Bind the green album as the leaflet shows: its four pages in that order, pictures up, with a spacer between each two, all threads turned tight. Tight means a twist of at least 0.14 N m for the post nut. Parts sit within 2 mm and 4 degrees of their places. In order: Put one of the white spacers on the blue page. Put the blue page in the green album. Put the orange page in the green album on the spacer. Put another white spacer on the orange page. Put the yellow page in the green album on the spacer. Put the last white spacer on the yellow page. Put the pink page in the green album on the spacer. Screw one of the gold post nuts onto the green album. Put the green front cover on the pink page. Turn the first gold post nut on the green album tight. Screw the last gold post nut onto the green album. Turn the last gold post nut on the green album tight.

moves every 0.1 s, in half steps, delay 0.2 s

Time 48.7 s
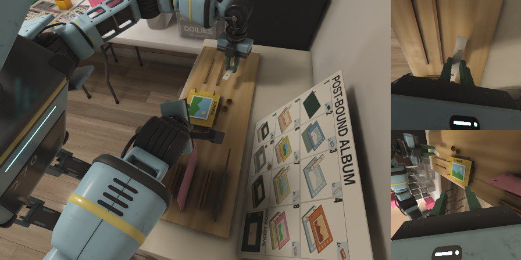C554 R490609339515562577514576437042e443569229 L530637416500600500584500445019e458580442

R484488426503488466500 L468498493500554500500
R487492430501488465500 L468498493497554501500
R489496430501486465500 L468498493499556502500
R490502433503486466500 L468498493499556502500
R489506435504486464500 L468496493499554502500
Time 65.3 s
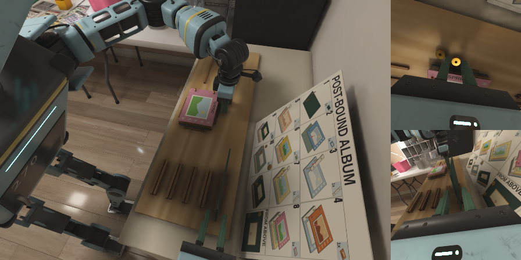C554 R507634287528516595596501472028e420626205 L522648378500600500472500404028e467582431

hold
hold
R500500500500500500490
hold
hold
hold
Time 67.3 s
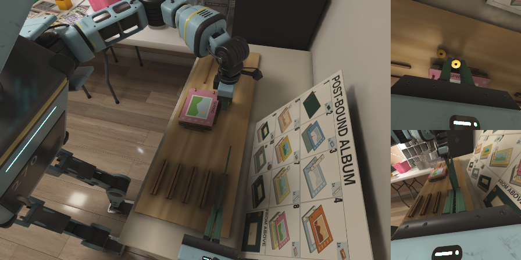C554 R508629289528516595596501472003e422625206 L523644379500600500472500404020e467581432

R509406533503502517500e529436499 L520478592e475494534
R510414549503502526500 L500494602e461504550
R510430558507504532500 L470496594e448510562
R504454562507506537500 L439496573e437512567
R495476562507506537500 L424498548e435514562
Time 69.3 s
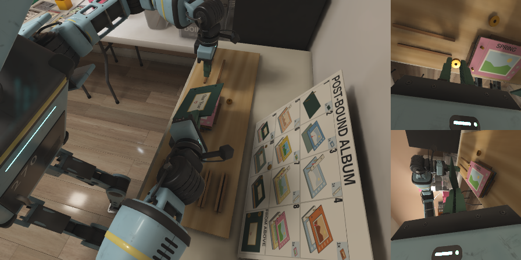C554 R496612347513525596526593472003e446595227 L508635410500600500472500404020e445582454

R504554551506504534500
R505548540505504527500
R506534525505502518500
R504516511503502508500
hold
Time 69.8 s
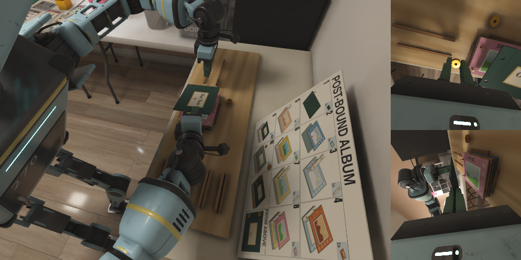C554 R496625360509524597496597477003e450602240 L508635410500600500472500404020e445582454

R500498500500500500500
R500500500
hold
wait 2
R506506512
R509512522499500502500
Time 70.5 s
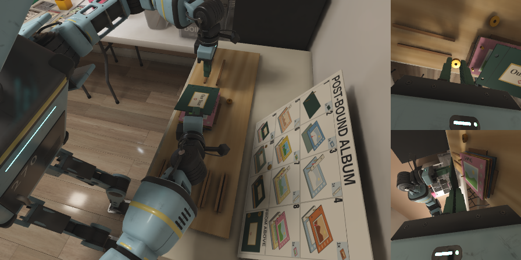C554 R496626361509523597494597477003e450604242 L508635410500600500472500404020e445582454

R508518526
R505520518
R503518508
R502512501
R500508500
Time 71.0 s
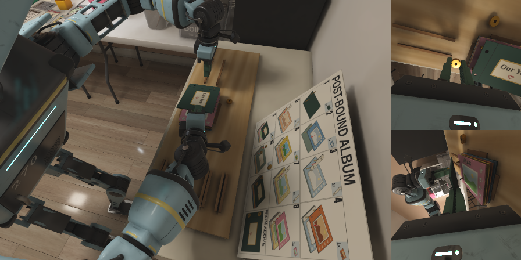C554 R497630366508524597493597477003e451607248 L508635410500600500472500404020e445582454

R500508500
R500510500
R500510500
R500512500
R498510499
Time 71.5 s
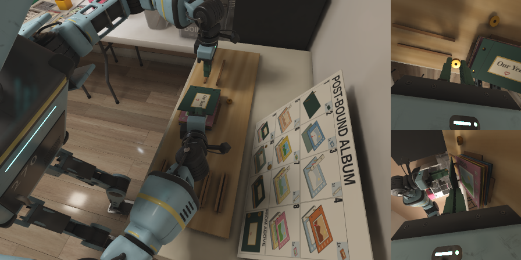C554 R498632366509523597493597477003e450609248 L508635410500600500472500404020e445582454

R498506499
hold
hold
hold
R500500500498500499500
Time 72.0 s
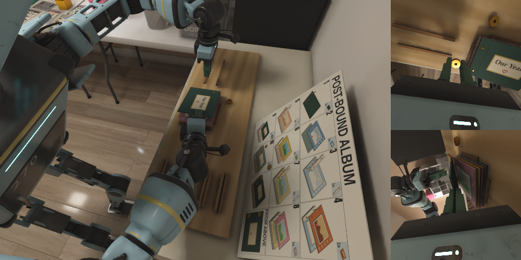C554 R498634366509524597493597477003e450611249 L508635410500600500472500404020e445582454

hold
hold
R500500500500500500510 L501500498500488500500
R500498500500500500523 L502500496500470500500
R499492502495500502500 L502500492500450500500
R501488503489500504523 L503500488501434498500
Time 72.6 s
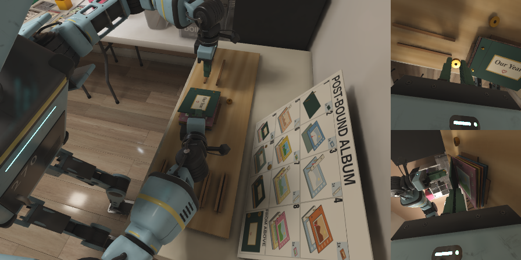C554 R498634366509524597494597476005e450610249 L508635410500600500475500403020e445582454

R503490504485500504500 L502502486501420498500
R503494504484500506520 L502502486500414500500e508494493
R503496504484500506500 L503502488500414500500e508492493
R501498503487500505500 L504500487501412498500e508492493
R499506497492500503500 L502500486500412500500
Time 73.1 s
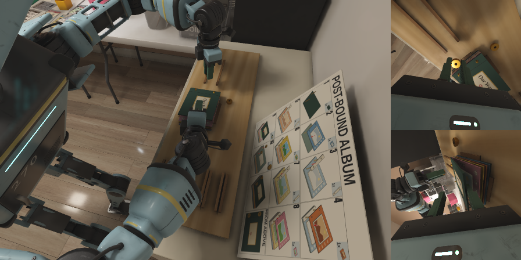C554 R498632367508534594491594467057e452600251 L509635407500600500538500407020e446582453

R496512489 L502500486500412500500
R495516482 L504502487502414501500
R494510480 L504500487503412499500
R493494481 L502500487501412498500e505490494
R492474479 L502502487501412498500
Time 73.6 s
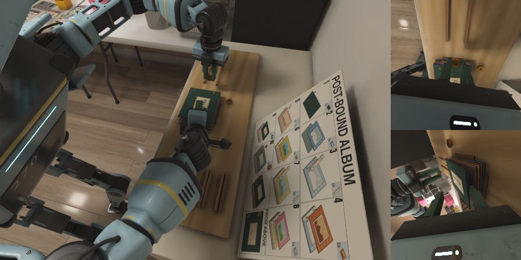C554 R497634365507540591489591461060e453596251 L510635404500600500593500465020e449581451

R488454465 L502500486501412498500
R482440449e486442447 L504500487500412500500
R477442432500500500500e477446432 L504500487500412500500
R474450421 L502502486501412498500
R473458414 L502502486501412498500
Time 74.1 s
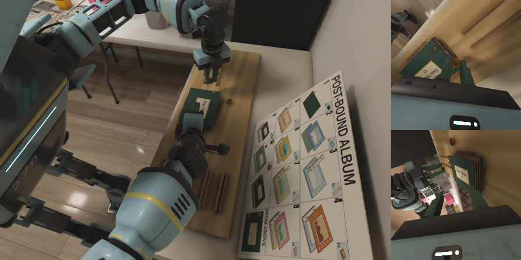C554 R495626356507540591489591461060e451588241 L511636400500600500590500544020e451579449

R471458413 L502500486501412498500
R469458412 L504502487502412501500e510492489
R470458415 L504502487502412501500e510492489
R473460418 L504500487501412498500e506490492
R475464426 L502500487501412498500
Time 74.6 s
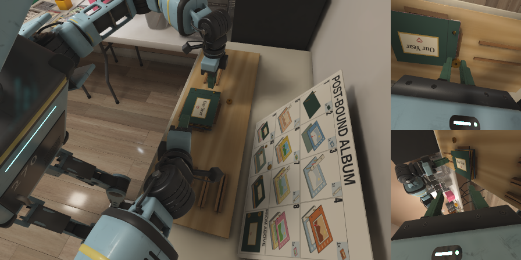C554 R488614333508540591489591461060e441579219 L512636396500600500528500596020e453578446

R481474447 L502500487500414500500
R488484465 L502502486500412500500
R494492484 L504502487501412498500
L504500487503412499500e507490490
L504500487500412500500e508486488
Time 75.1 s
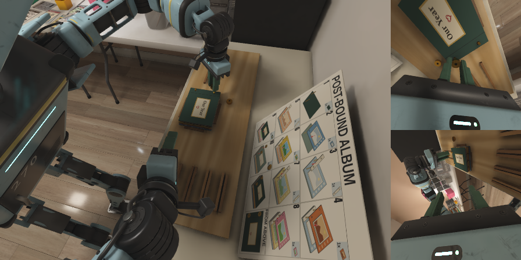C554 R483606316508540591489591460060e430576206 L513636393500600500449500586020e455577444

L504500487500412500500
L503502488500418500500
L501502489500426500500
L502500492500446500500
L501500494500464500500
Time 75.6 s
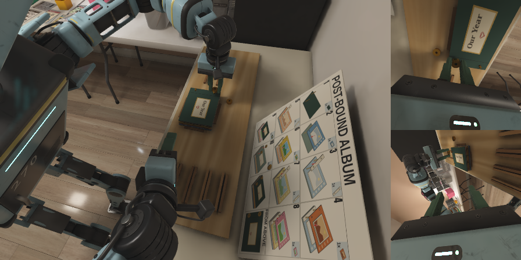C554 R483605315507540591489591460060e429576205 L514637389500600500402500522020e458575442

L500500496500482500500
hold
L500500500
hold
hold
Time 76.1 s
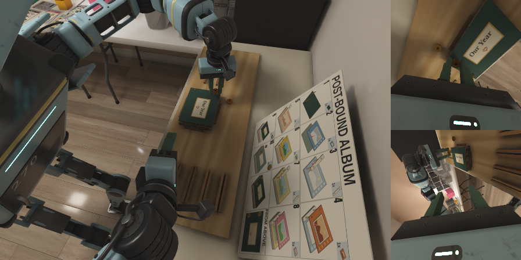C554 R483605315507541591489591460060e429576205 L514637388500600500400500492020e458575441

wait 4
L498500513
L497500525
R500500500 L498506528
L499510521
L499510511
L501508503
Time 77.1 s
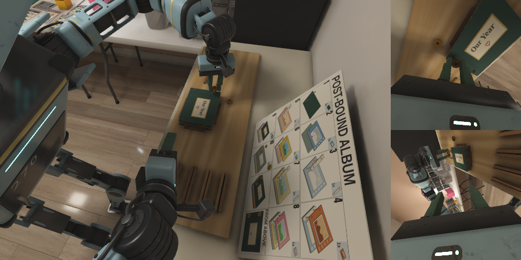C554 R483605315507541591489591460060e429576205 L514637392500600500400500493020e456576443

L500508500
L500508500
L500508500
L500508500
L500506500
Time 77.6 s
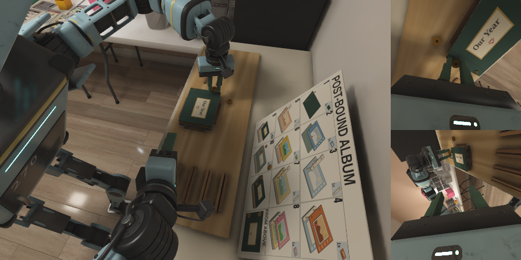C554 R483606315507541591489591460060e429576205 L514640393500600500400500493020e456577444

L500506500
hold
L500502500
L500502500502498501500
hold
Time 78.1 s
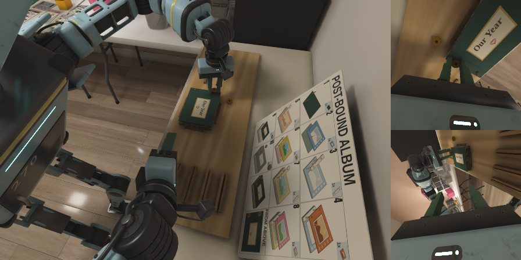C554 R483605315507541591489591460060e429576205 L514641393500600500400500493020e456578444

L500502500500500500500
hold
hold
L500502500500546500500e501496498
L500502500499590502500
L500502500499606502500
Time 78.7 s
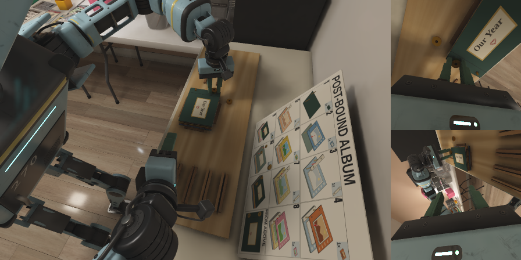C554 R483606315507541591489591460060e429576205 L514641393500600500400500496020e456578444

L500502500499608502500e500500500
L500502500499610502500
L500502500499610502500
L500502500499608502500
L500502500499610502500e500502500
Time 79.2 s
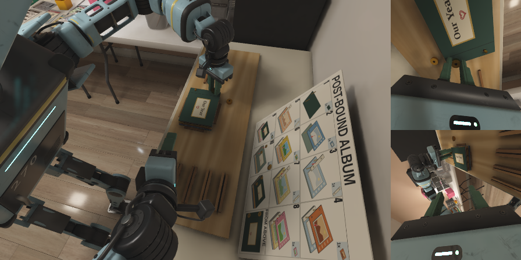C554 R483605315507541591489591460060e429576205 L514641393500600500443500582020e456578444

L500502500499610502500
L500502500499610502500
L500502500499608502500e499504502
L500502500497610501500
L500502500497610501500
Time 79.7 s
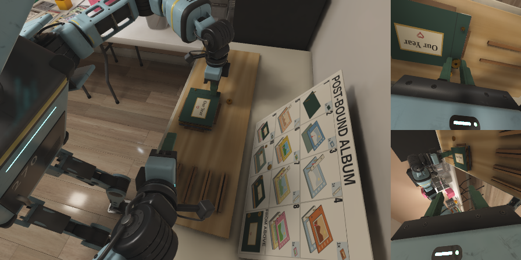C554 R483605315507541591489591460060e429576205 L514641393500600501540499592020e456579444

L500502500499608502500e500500500
L500502500499608502500
L500502500499610502500
L500502500499610502500e500502500
L500502500499610502500
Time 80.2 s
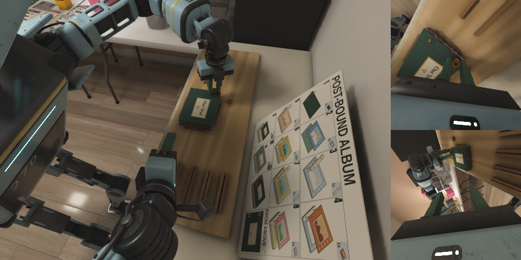C554 R483605315507540591489591460060e429576205 L514641393501600500599499515020e456580444

L500502500501608503500
L500502500501608503500e504500495
L500502500499610502500
L500502500499610502500
L500502500499608502500
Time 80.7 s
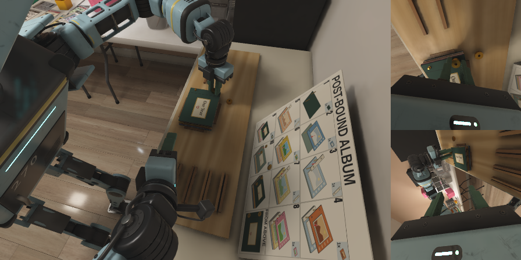C554 R483605315507541591489591460060e429576205 L514641393501600500564500423020e456581445

L500502500499610502500e501498498
L500502500499608502500
L500504500499602502510
L500504500499564502509
L500504500499524502500
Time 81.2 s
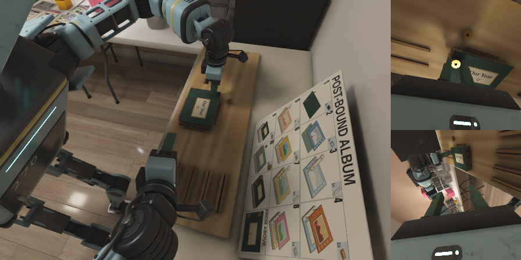C554 R483606315507541591489591460060e429576205 L514641393500600500469500405020e456581445

L500498500500504500500
L500498500500492500500
L500498500501452498500
L500500500503412499500e502490496
L500500500502392501500
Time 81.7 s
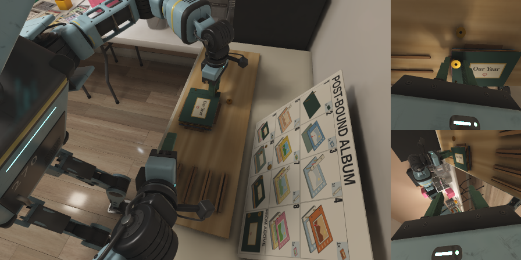C554 R483605315507541591489591460060e429576205 L514642393500600500457500410029e456582445

L501500498500388500500
L500502500501388498500
L499500502501388498500e496498503
L500500500501388498500
L500500500501388498500
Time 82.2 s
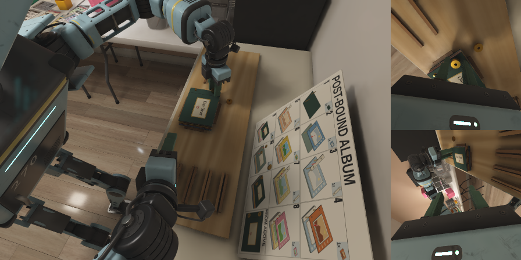C554 R483606315507541591489591460060e429576205 L514642393500600500553500415029e456581444

L500500500501386498500e502490496
L500500500500388500500
L501498498500390500500
L500500500503388499500
L500500500503388499500
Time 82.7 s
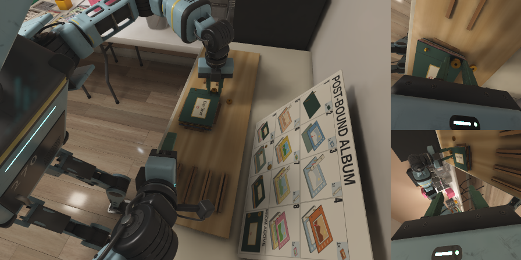C554 R483605315507540591489591460060e429576205 L514642393500600500600500503029e456580444

L500500500501390498500e501496498
L500500500501388498500
L500500500501388498500e497492501
L500502500500386500500
L500500500500388500500
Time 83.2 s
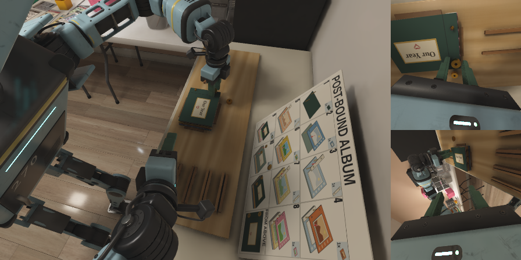C554 R483606315507541591489591460060e429576205 L514642393500600500547500588029e456580444

L500500500503388499500
L500500500503388499500e502492496
L500500500501388498500
L500498500501386498500
L500500500500388500500
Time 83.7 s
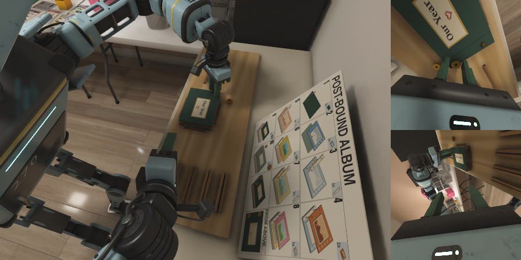C554 R483606315507541591489591460060e429576205 L514642393500600500447500585029e456579444

L500500500500388500500e502492496
L500500500503390499500
L500500500503396499500
L500500500500434500500
hold
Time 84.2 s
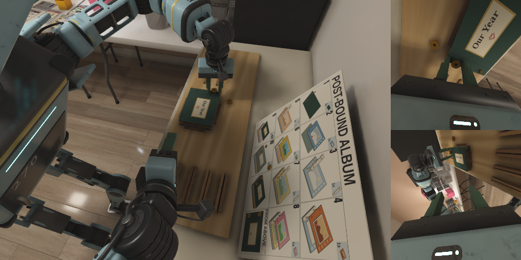C554 R483606315507541591489591460060e429576205 L514642393500600500400500497029e456577444

hold
L500500500500500500471
hold
hold
hold
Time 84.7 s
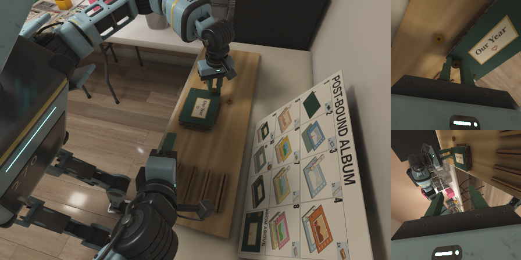C554 R483605315507541591489591460060e429576205 L514642393500600500403500477021e456577444

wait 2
L500500500500546500500
L500502500500594500500e500500500
L500502500499610502500
L500502500499612502500
L500502500499612502500e499504502
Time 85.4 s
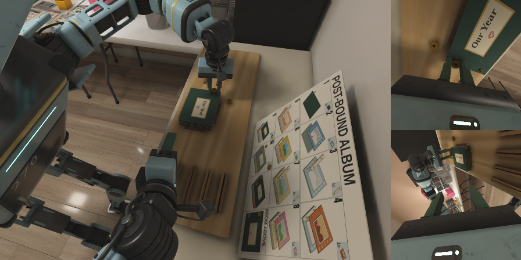C554 R483605315507541591489591460060e429576205 L514642393500600500402500521020e456578444

L500502500499612502500
L500502500499612502500
L500502500499612502500e500500500
L500502500499612502500
L500502500499612502500
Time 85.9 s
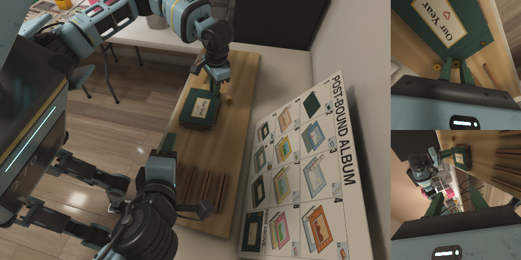C554 R483606315507541591489591460060e429576205 L514642393500600500469500595020e456579444

L500502500499612502500
L500502500499612502500e500502500
L500502500499612502500
L500502500499612502500
L500502500498612504500e500500500
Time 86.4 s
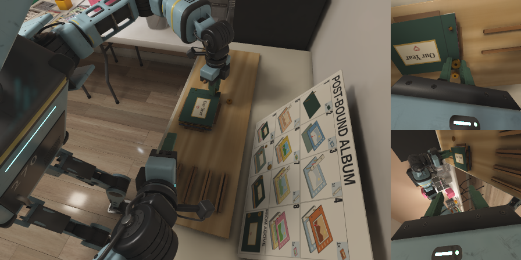C554 R483606315507541591489591460060e429576205 L514642393500600501567499574020e456580444

L500502500498610504500
L500502500499610502500
L500502500499612502500e500502500
L500502500498612504500
L500502500498614504500
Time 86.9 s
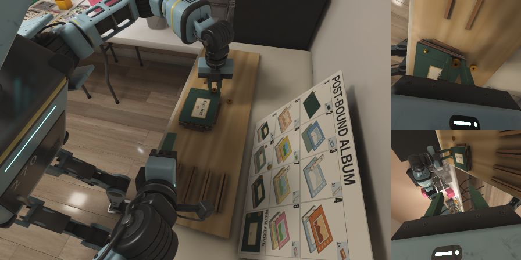C554 R483606315507540591489591460060e429576205 L514642393501600501598500480020e456581444

L500502500499614502500e500502500
L500502500499612502500
L500502500499612502500
L500502500499612502500e500502500
L500502500499612502500
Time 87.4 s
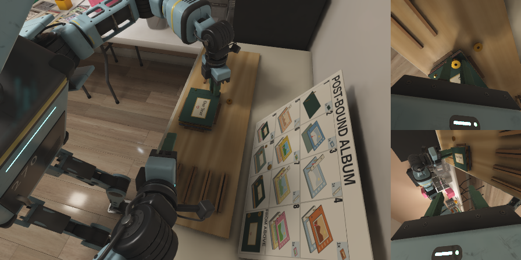C554 R483606315507541591489591460060e429576205 L514642393500600500531500405020e456581444

L500502500499604502510
L500500500499564502509
L500498500500524500500
L500498500500504500500
L500500500500492500500
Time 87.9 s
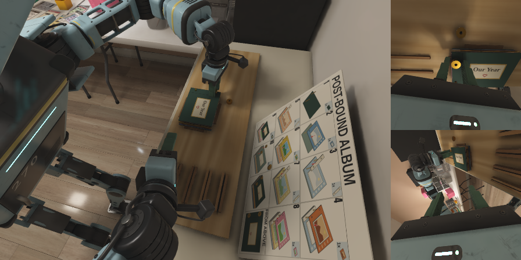C554 R483606315507541591489591460060e429576205 L514642393500600500452500412029e456582444

L500500500500452500500e497492501
L500500500501412498500
L500498500501392498500
L500500500500388500500e501496498
L500500500500388500500
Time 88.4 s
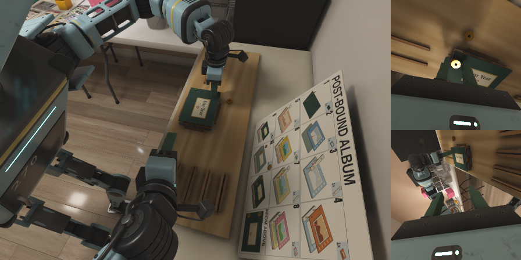C554 R483605315507540591489591460060e429576205 L514642393500600500494500400029e456581444

L500500500501388498500
L500500500501390498500
L500500500500390500500e502492496
L500500500502388501500
L500498500503386499500
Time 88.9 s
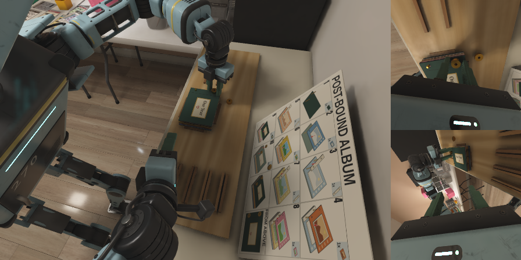C554 R483606315507541591489591460060e429576205 L514642393500600500583500444029e456581445

L500500500501388498500
L500502500501388498500e496496503
L500502500501388498500
L500500500501388498500
L500500500500388500500e501496498
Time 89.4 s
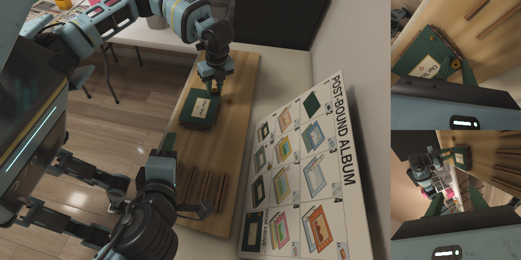C554 R483605315507541591489591460060e429576205 L514642393500600500589500545029e456580444

L500498500500388500500
L500498500503390499500
L500500500503388499500e501496498
L500502500501388498500
L500500500501388498500e497492501
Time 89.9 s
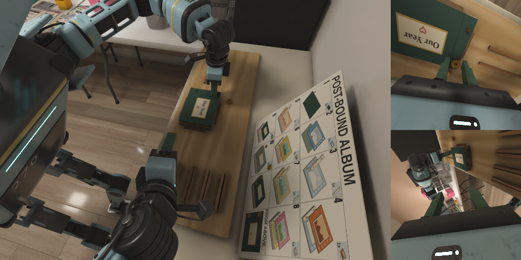C554 R483606315507541591489591460060e429576205 L514642393500600500506500600029e456579444

L500500500500388500500
L500500500500388500500
L500502500502386501500
L500500500503388499500e502492496
L500498500503390499500
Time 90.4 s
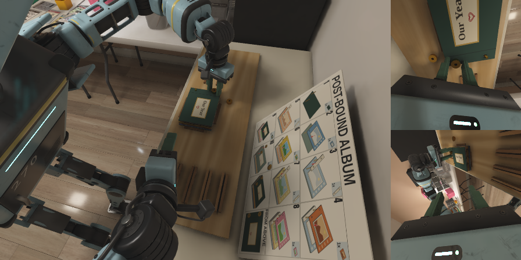C554 R483606315507541591489591460060e429576205 L514642393500600500417500555029e456578444

L500498500501396498500
L500500500500434500500
hold
hold
L500500500500500500471
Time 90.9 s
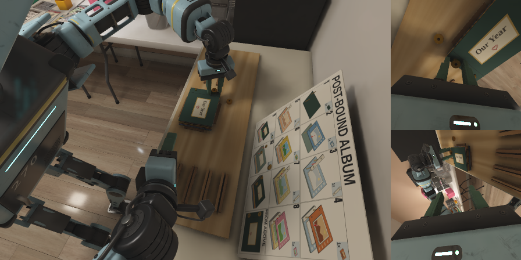C554 R483606315507541591489591460060e429576205 L514642393500600500403500477029e456578444

hold
hold
hold
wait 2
L500500500500548500500e501496498
L500500500500594500500
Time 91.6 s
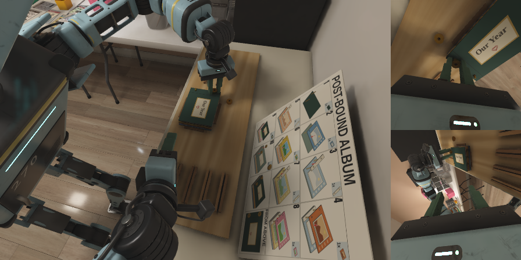C554 R483606315507541591489591460060e429576205 L514642393500600500403500477020e456578444

L498500499499610502500
L498500499499610502500
L500500500497610501500e500500500
L500500500499614502500
L500500500499614502500
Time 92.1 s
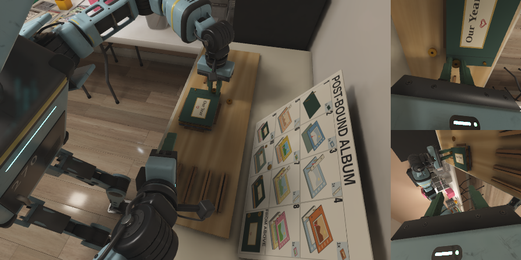C554 R483606315507541591489591460060e429576205 L514642393500600501413500550019e456579444

L500502500499612502500
L500500500499612502500e500500500
L500500500499612502500
L500502500499612502500
L500500500499612502500e500502500
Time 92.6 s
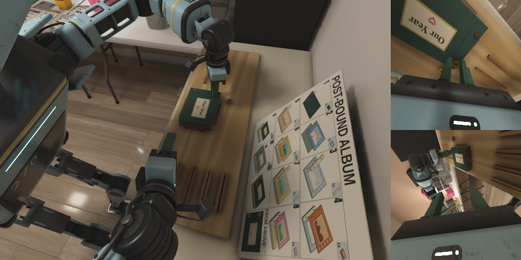C554 R483605315507541591489591460060e429576205 L514642393500600500500500600019e456579444

L500500500499614502500
L500502500497612501500
L499502502497610501500e500500500
L499502502499612502500
L500502500499614502500
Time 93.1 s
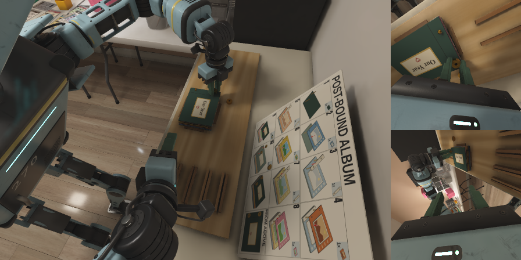C554 R483605315507541591489591460060e429576205 L514642393500600501587500550019e456580444

L500502500499612502500
L500502500499612502500e500500500
L500502500498612504500
L500502500498612504500
L500502500499614502500
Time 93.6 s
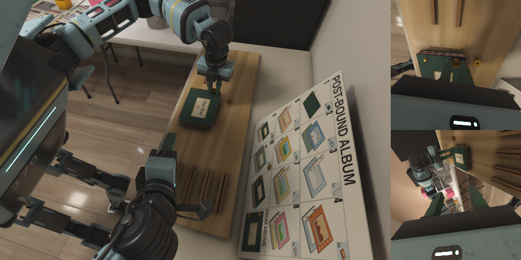C554 R483605315507540591489591460060e429576205 L514642393501600500587499450019e456581445

L500502500500612500500e501498498
L500502500499610502500
L500502500499612502500
L500502500499606502510
L500500500499566502500
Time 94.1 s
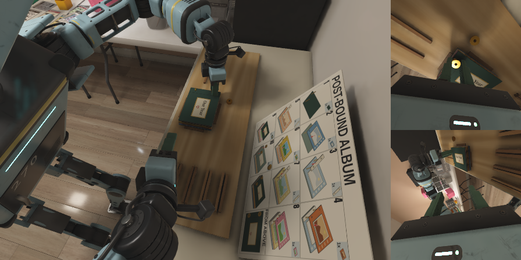C554 R483606315507541591489591460060e429576205 L514642393500600500500500400019e456581445

L500498500500524500500
hold
L500500500500492500500
L500500500500452500500e502492496
L501500498500410500500
